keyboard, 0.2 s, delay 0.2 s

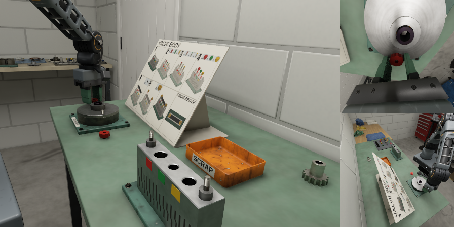R -260 232 797, 0 100 0, -57 0 -82, 33. Camera 297, 1 33 95, 100 -4 0

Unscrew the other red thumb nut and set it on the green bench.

> d4 w1 e26
